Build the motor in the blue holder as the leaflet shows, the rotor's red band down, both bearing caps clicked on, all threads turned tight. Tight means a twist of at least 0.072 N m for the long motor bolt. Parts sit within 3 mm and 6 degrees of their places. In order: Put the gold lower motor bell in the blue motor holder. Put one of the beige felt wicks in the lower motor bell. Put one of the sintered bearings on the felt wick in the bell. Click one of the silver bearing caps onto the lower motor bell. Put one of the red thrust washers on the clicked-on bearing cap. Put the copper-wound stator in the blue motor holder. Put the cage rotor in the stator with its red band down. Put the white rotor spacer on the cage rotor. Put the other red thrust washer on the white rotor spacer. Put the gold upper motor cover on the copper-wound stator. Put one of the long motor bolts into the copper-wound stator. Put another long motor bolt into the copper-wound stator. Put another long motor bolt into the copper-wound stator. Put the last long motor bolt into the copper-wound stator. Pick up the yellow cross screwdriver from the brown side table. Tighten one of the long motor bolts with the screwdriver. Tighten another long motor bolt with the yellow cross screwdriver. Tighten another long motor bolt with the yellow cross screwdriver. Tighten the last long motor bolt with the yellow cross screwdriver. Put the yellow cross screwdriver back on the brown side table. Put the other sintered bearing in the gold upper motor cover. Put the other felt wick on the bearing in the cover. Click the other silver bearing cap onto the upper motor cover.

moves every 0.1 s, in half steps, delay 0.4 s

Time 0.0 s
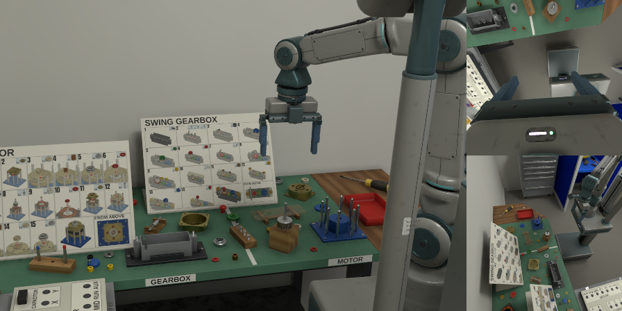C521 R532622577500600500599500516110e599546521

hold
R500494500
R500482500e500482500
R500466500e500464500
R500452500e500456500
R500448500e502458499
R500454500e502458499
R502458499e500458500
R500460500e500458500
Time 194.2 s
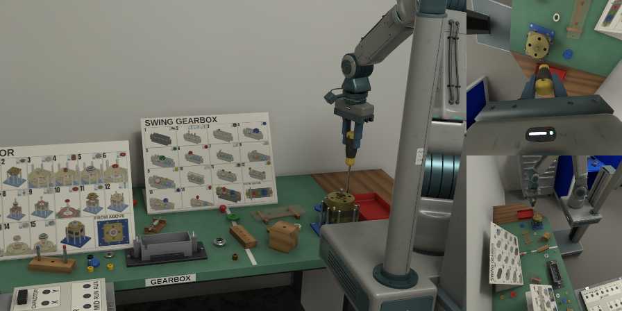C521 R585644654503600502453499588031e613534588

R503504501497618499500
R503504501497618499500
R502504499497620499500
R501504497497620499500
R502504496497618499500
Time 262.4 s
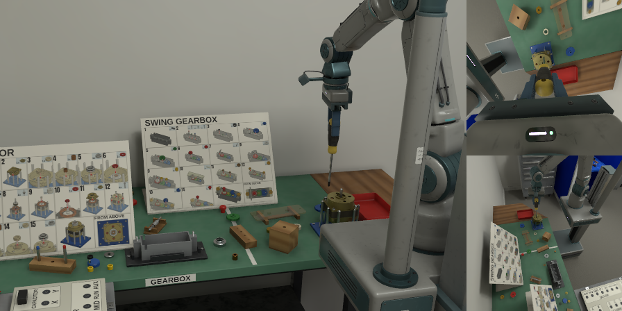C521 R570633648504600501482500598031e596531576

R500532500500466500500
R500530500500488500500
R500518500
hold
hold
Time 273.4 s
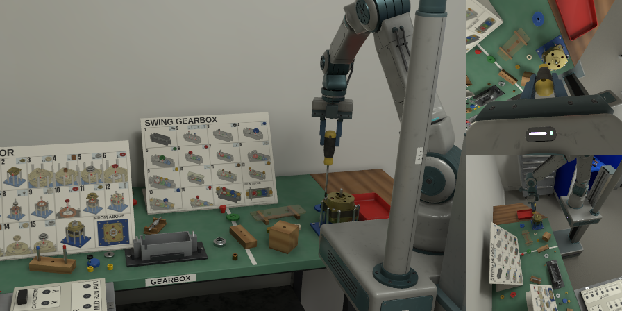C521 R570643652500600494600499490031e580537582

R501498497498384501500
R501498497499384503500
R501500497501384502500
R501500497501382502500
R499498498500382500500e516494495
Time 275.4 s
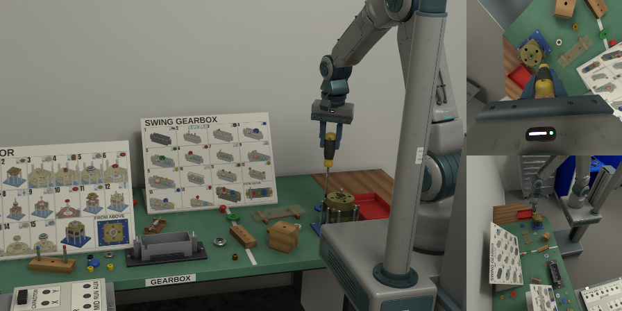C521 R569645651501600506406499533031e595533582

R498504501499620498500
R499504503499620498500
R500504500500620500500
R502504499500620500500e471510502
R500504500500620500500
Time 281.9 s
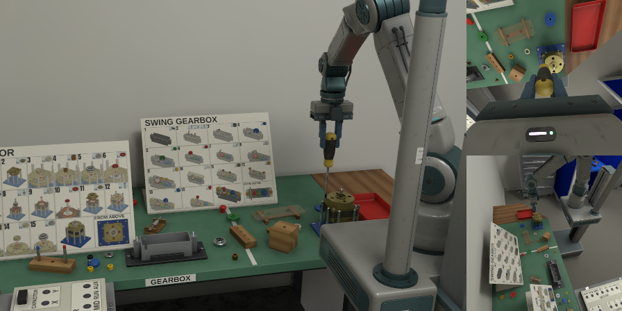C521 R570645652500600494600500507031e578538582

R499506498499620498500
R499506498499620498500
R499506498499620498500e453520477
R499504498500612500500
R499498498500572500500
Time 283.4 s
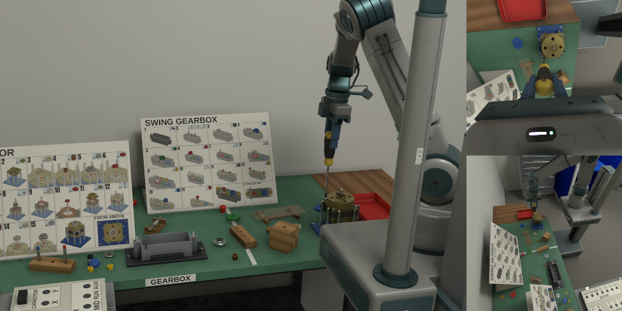C521 R570644652494600497534500406031e571540577

R500500500501384502500
R500498500499384503500
R497498499498382501500e515496502
R497500499500382500500
R499500498501384502500
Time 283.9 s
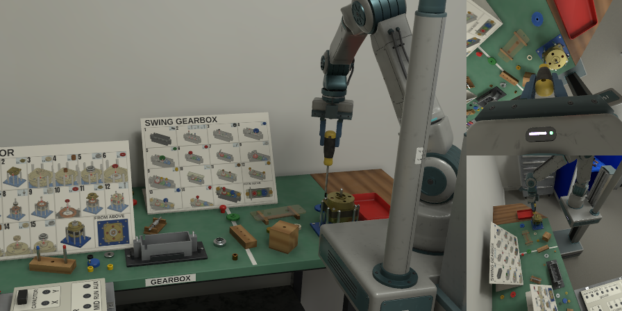C521 R569644652500600494599499487031e578538581

R501498497501384502500
R501498497500384500500
R499500498500382500500
R501500497500382500500e518492496
R502500499500384500500
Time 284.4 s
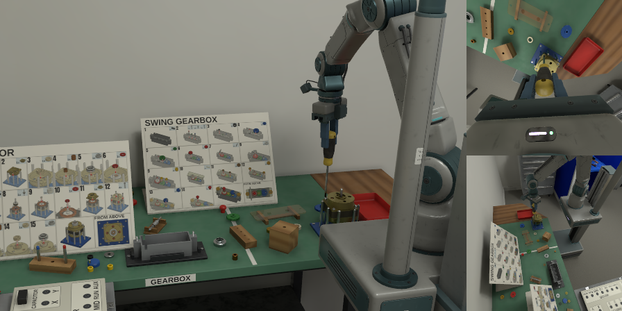C521 R569643651505600497549500587031e585536582

R502498499501384502500
R502500499498384501500
R502500499498390501500
R502508499500430500500
R502512499
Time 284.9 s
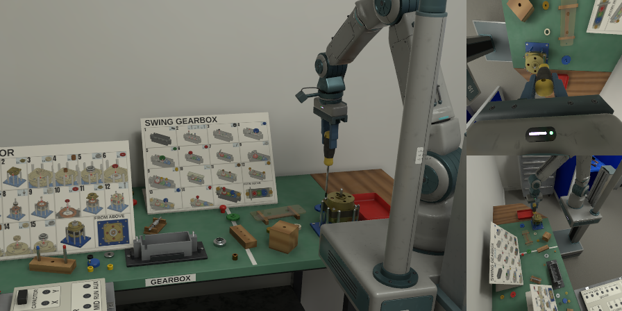C521 R569643651505600504445500584031e591534581

R500510500500496500500
hold
hold
R500504500500550500500
R498504501500598500500e472508501
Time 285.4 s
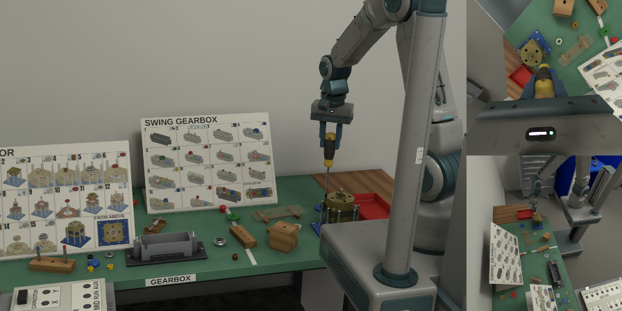C521 R569645651502600506406500535031e594533582

R498504501499618498500
R498504501499620498500
R500504500500620500500
R501504502500620500500
R501504502499620498500
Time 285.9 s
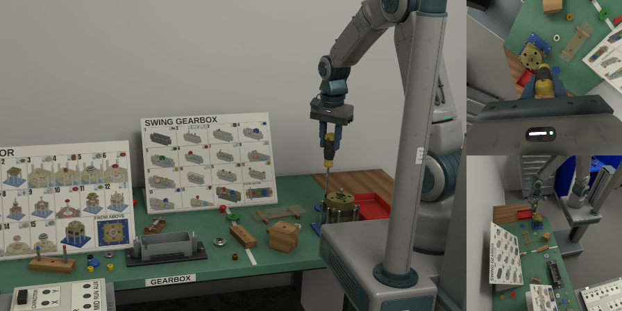C521 R569645651504600504430500572031e590534582

R498504501499620498500e467512504
R500504500499620498500
R500504500499620498500
R502506499499620498500
R502506499499620498500e471510499
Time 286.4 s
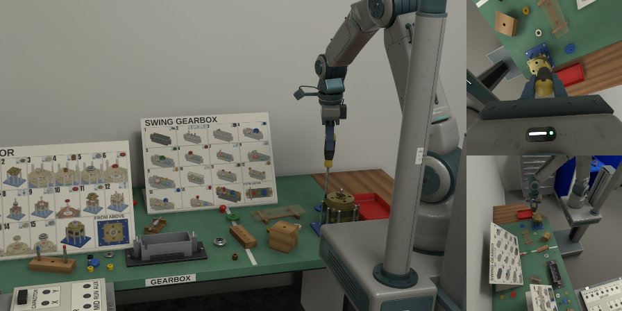C521 R569645652505600498532500595031e583536583

R502506499499620498500
R500506500499620498500
R502506499499620498500e471510492
R501506497499620498500
R501506497499620498500
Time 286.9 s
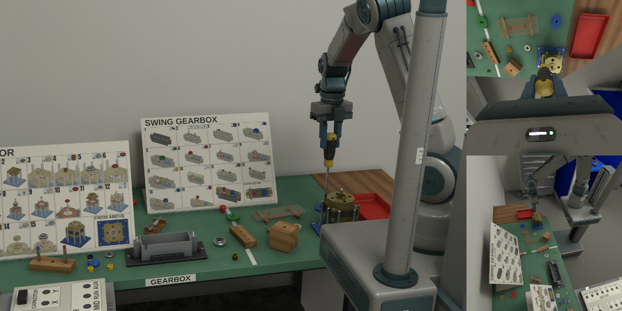C521 R570645652501600494599500516031e577538582

R501506497499620498500e464512484
R501506497499620498500
R498506497499620498500
R498506497499620498500e449522478
R499504498499612498500
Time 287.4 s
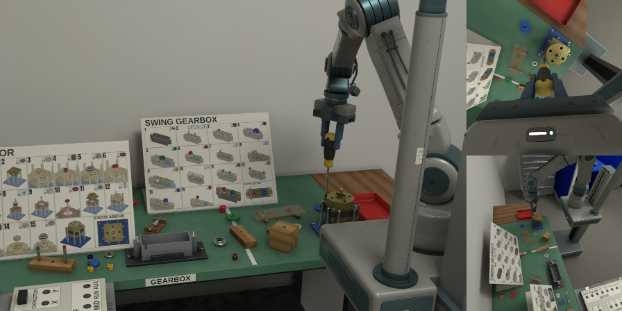C521 R570645652495600496568500427031e572540579

R499498498499572498500
R499492498500520500500
R500490500500458500500
R501494502500408500500
R500498504499388503500e544480522
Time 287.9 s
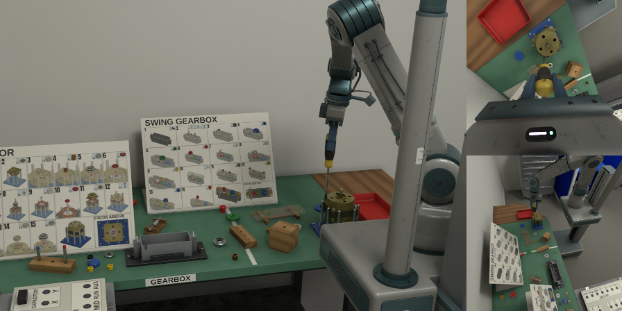C521 R570645651494600502468500405031e562544574

R499498503499384503500
R498498501501384502500
R500498500500382500500
R500500500500382500500
R498500501498384501500e520496513
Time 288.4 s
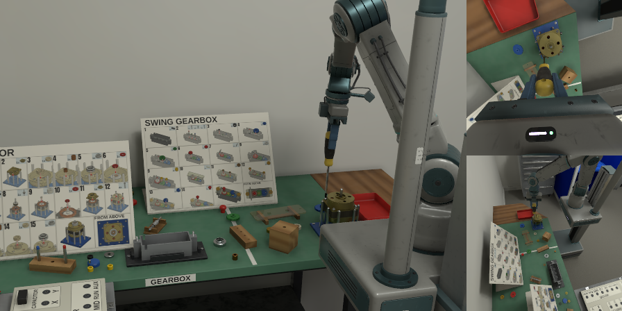C521 R570644651494600498522500403031e569540577

R498498501499384503500
R498500501501384502500
R500500500501384502500
R499498498500384500500e515494502
R497498499500382500500
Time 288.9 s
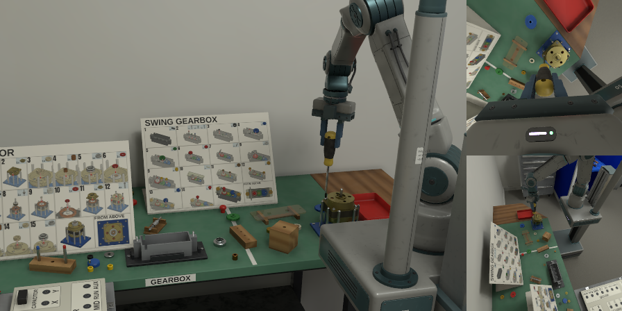C521 R570644652498600494593500464031e576539581

R497500499500382500500
R499500498500384500500
R501498497501384502500
R501500497499384503500
R501500497498384501500e518494496
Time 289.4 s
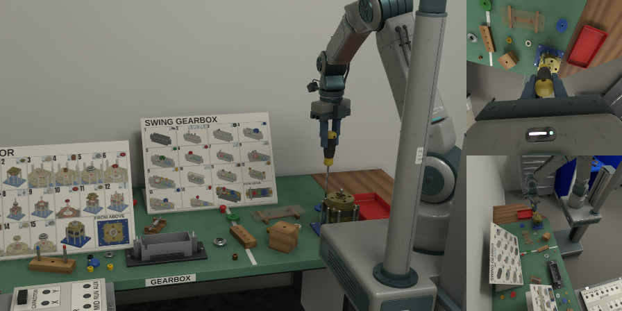C521 R569644652505600496567500574031e582536582

R502500499500382500500
R499498498501382502500
R503498498501384502500
R503500501500392500500
R500508500500430500500
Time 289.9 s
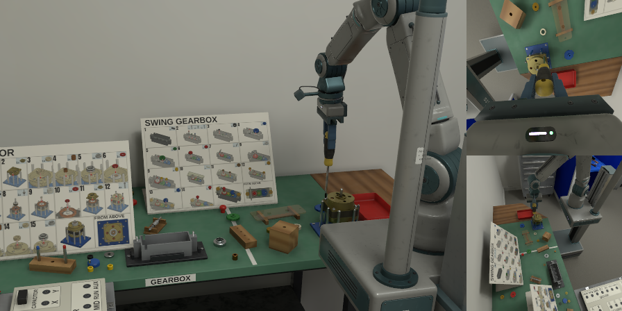C521 R569644651506600502466500594031e589534581

R499514498
hold
R500504500500500500500
hold
hold
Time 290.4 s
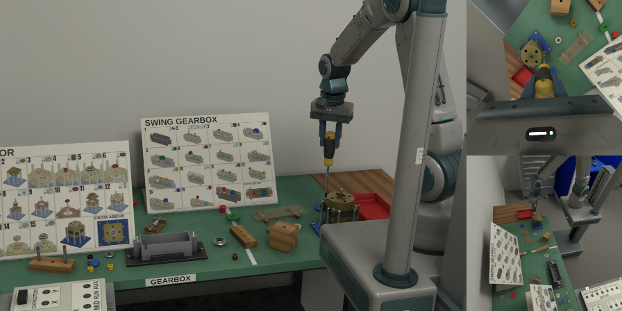C521 R569645651502600506407500537031e593533582

R500504500500550500500
R500506500500598500500e472506501
R498506501499618498500
R498506501499620498500
R500506500499620498500
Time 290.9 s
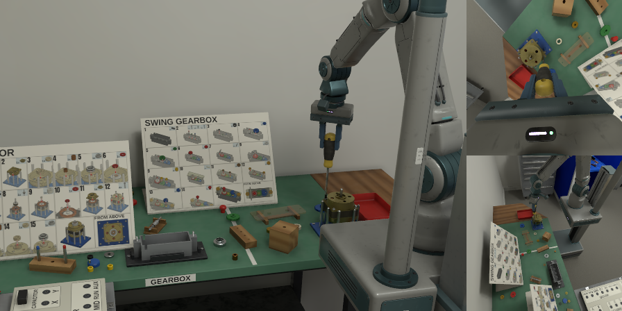C521 R569645651502600506407500536031e593533582

R501506502500620500500
R501506502499620498500
R501506502499620498500e467512504
R500506500499620498500
R500506500499622498500
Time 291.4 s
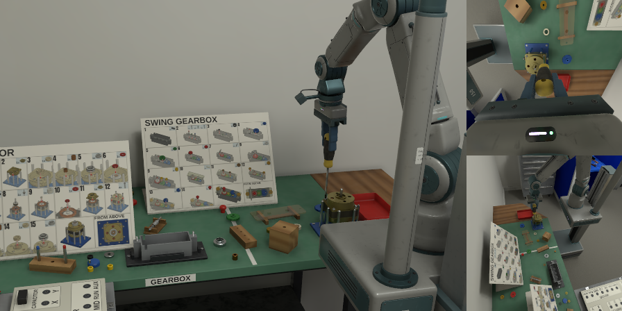C521 R569645651506600501490500599031e586535582

R500506500499622498500
R502506499499620498500e470510497
R502506499499620498500
R502506499499620498500
R502506499499620498500e470510490
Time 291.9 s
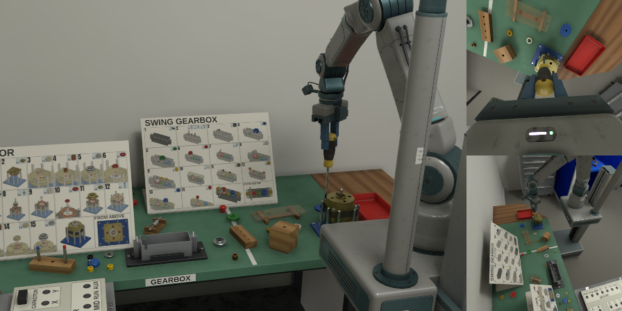C521 R569645652503600495584500554031e579538583

R501506497499620498500
R499506498499620498500
R499506498499620498500e463514483
R501506497499620498500
R500506496499620498500
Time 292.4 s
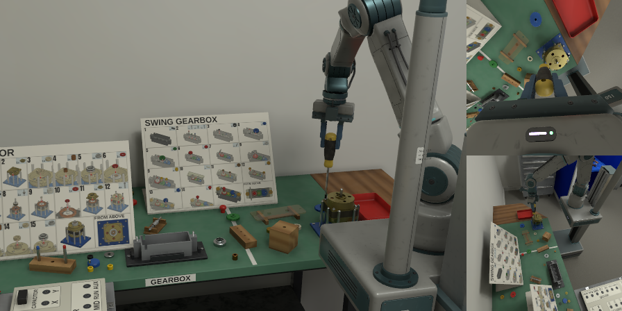C521 R570645652497600494592500461031e574539581

R498506497500620500500e447524479
R499506498499612498500
R497498499499572498500
R499492498500522500500
R500490500500458500500
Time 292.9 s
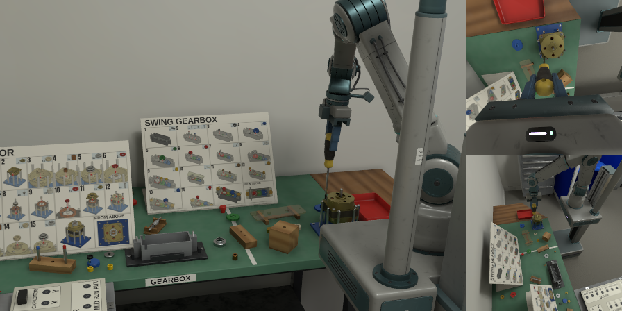C521 R570645651493600500508500400031e566542576

R501494502500410500500
R500498504499388503500
R501500502499384503500
R501498502501382502500e535488518
R498498501501382502500
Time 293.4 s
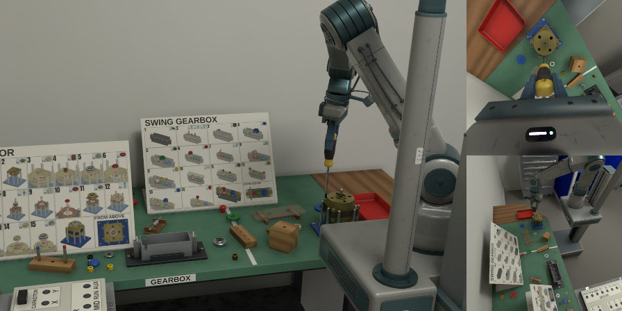C521 R570644651494600502479500402031e563543574

R497498499500384500500
R498498501500384500500
R498500501500384500500
R498500501500384500500e518494510
R500498500499384503500
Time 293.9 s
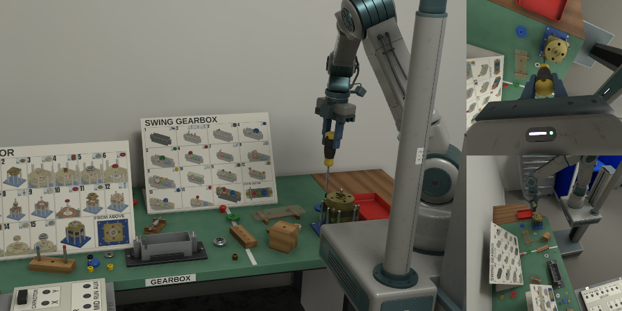C521 R570644651495600496569500427031e571540579

R499498498499382503500
R499500498500382500500
R499500498500384500500e517494497
R499500498500384500500
R499498498501384502500
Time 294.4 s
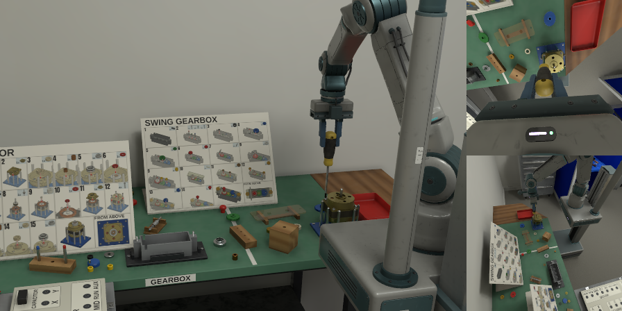C521 R569644652502600494593500537031e580537582

R499498498501384502500
R501500497498382501500
R502500499500382500500
R502500499500384500500
R501498497500384500500e520494495
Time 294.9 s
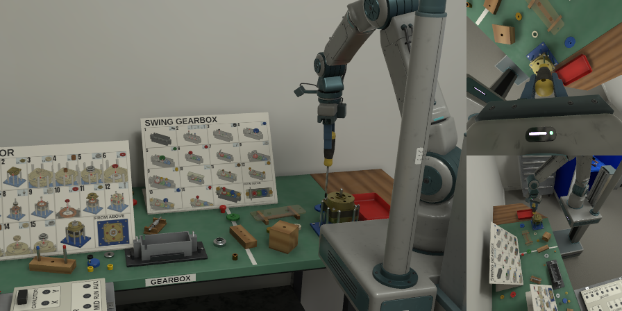C521 R569644651506600500511500599031e586535582

R502500499499390503500
R502508499498432501500
R502514499500476500500
hold
hold
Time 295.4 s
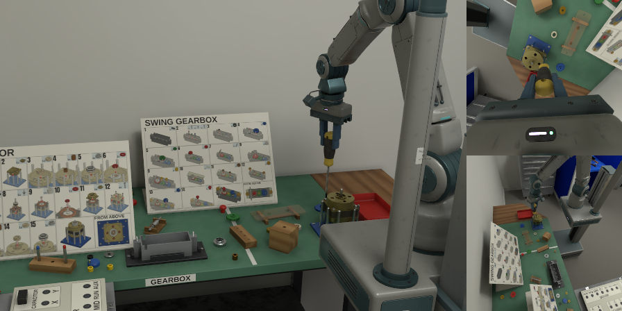C521 R569644651504600505417500556031e592533581

R500504500
hold
R500504500500508500500
R500504500500544500500
R498506501500584500500
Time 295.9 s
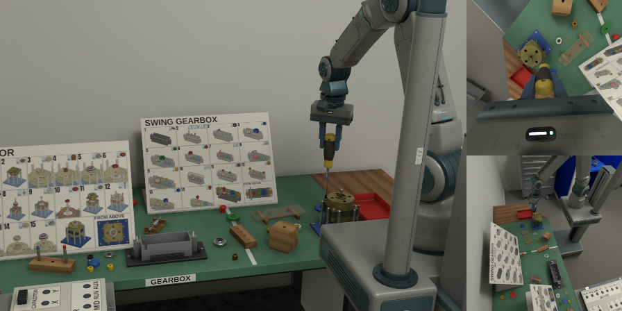C521 R569645651503600506408500538031e592533582

R498506501499604498500
R498506501499608498500e467510504
R501506502500610500500
R501506502500610500500
R501506502499610498500
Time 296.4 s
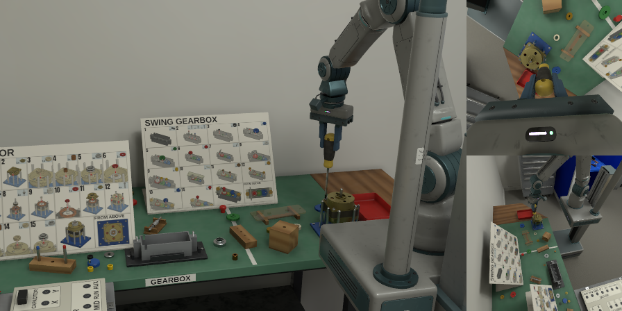C521 R569645651505600505430500571031e590534582

R500506500499610498500
R500506500499610498500e469510503
R500506500499610498500
R500506500499608498500
R502506499499608498500
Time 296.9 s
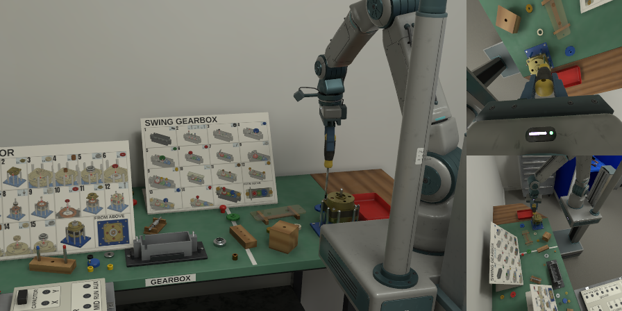C521 R569645651506600499522500598031e583536583

R502506499500610500500e473512498
R502506499499610498500
R500506500499610498500
R500506500499606498500
R502506499500592500500
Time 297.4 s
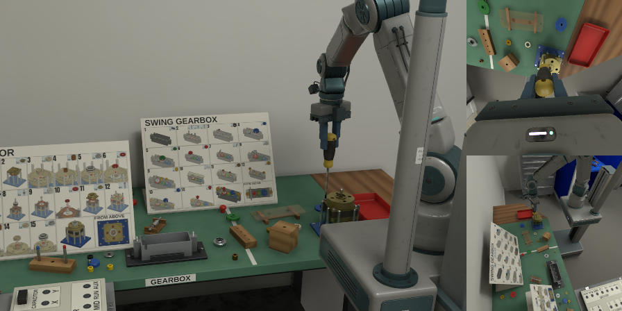C521 R570645652502600494594500535031e577538582

R501506497500576500500e476508491
R499506498499568498500
R499506498499566498500
R499506498500568500500
R502506499500568500500
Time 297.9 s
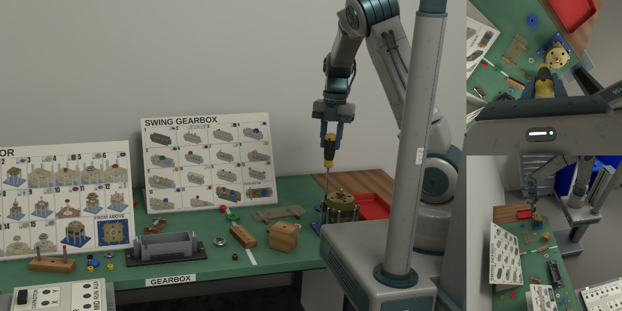C521 R570645652497600495589501454031e573540581

R500506500500568500500
R499506498499564498500
R499506498499550498500e474514492
R500500500500498500500
hold
